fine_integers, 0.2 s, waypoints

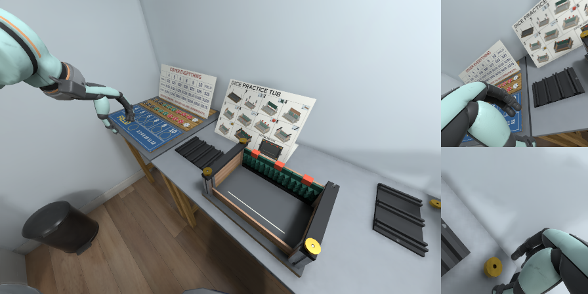R 537 -652 48, 0 0 -100, 90 -43 0, 28, tips 13 11 105, 13 67 105, 5 36 62. L 430 331 323, 0 0 -100, -100 0 0, 40, tips 13 -13 105, 20 -65 106, 6 -66 106. Base. Camera 168 17 518, 72 17 -67, 20 -98 -3
53728,-65211,4769,-26514,-16815,27,2770,1282,1140,10485,1259,6722,10543,516,3618,6210,42954,33055,32253,22177,-22230,22,4033,1280,-1284,10484,1974,-6543,10556,573,-6611,10571,0,0,0

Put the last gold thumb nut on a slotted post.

53871,-64958,4779,-26516,-16813,31,2764,1287,1142,10490,1255,6728,10540,518,3630,6169,42965,33042,32252,22167,-22221,24,4057,1293,-1262,10484,1971,-6548,10553,577,-6616,10567,-14,-14,-5
